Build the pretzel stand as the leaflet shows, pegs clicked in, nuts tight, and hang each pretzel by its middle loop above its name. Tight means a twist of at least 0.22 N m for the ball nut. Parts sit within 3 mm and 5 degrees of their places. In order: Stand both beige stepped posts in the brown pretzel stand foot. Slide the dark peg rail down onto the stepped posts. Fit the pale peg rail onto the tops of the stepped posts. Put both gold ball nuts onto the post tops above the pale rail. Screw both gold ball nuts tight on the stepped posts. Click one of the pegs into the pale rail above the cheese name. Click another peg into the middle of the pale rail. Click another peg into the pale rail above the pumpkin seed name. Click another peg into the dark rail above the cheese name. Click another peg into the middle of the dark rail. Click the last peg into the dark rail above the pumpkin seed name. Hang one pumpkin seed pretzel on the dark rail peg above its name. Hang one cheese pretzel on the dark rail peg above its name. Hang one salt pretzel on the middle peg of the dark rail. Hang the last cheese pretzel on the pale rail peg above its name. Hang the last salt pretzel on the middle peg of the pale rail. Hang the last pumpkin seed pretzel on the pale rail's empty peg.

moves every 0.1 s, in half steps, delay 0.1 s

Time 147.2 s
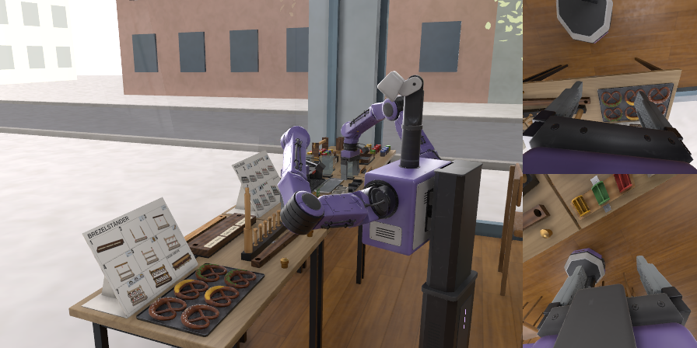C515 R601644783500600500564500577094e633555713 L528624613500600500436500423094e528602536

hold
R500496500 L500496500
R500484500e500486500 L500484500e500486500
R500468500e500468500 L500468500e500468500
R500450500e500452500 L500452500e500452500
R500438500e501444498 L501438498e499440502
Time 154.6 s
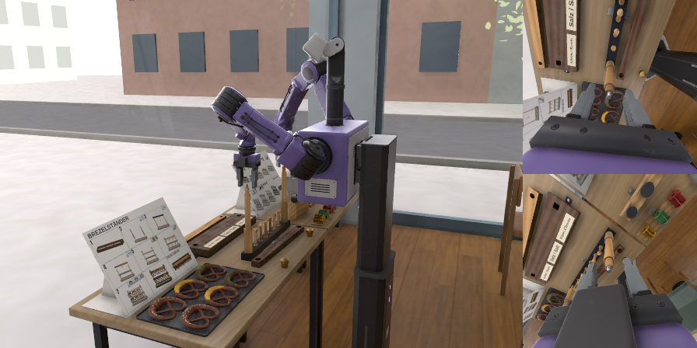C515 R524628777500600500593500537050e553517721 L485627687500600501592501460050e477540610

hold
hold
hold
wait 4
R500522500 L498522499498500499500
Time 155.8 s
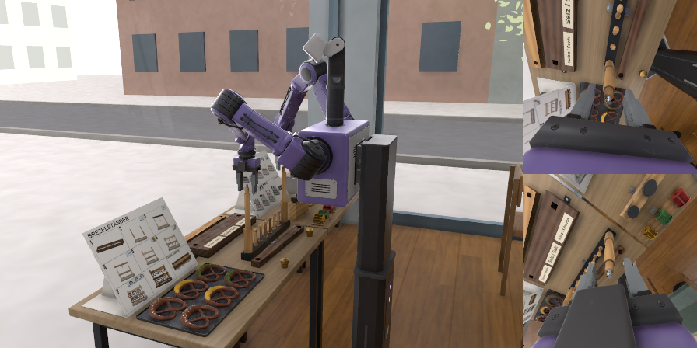C515 R524633777500600500593500537050e551518724 L485633687500600500592500460050e476542612

R501550498 L500550500
R501532498 L501532498
hold
hold
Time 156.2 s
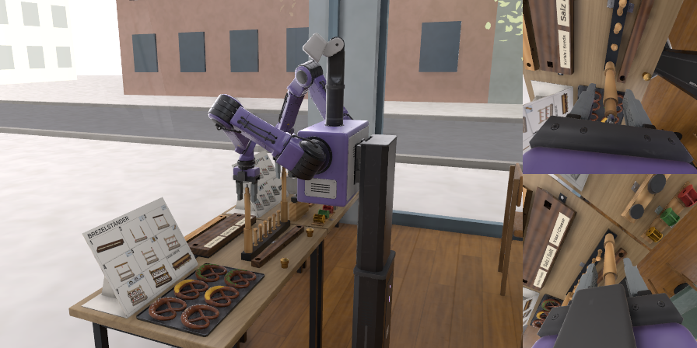C515 R524642776500600500593500537050e547521729 L485642687500600500592500460050e474546615

hold
R500500500500500500460 L500500500500500500460
R500498500500500500460 L500500500500500500460
R500498500500500500460 L500500500500500500460
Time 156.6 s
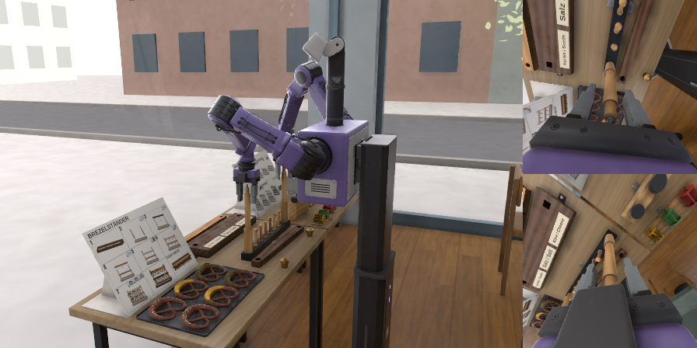C515 R524643776500600500593500537045e547522730 L485642687500600500592500460049e473546615

R500498500500500500478 L500500500500500500478
hold
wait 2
R500474500e504492479 L500474500
R500448500 L500448500
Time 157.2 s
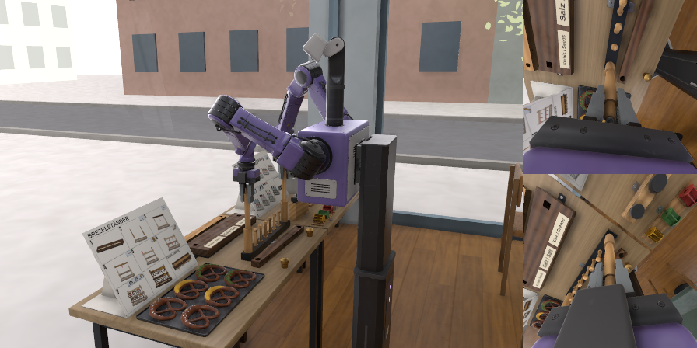C515 R524642776500600500593500537022e547522729 L485642687500600500592500460022e473546615

R499426502 L497424501
R494422504 L493420501
R472440515 L471434508
R444464530 L442454518
